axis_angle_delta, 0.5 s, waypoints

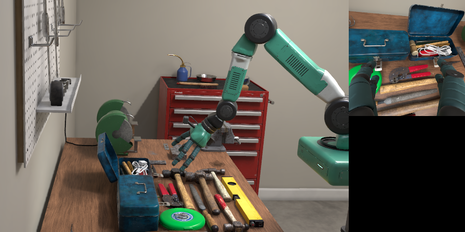R 564 -213 190, 61 -21 -76, -10 -98 18, 126, tips 18 -74 147, 18 74 147, -18 74 147, -18 -74 147. Camera 837 1521 767, -14 -96 -24, -99 13 6

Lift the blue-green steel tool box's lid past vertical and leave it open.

position: 3.7 10.1 -4.2; rotation: 0.80 -0.34 0.49 12.7
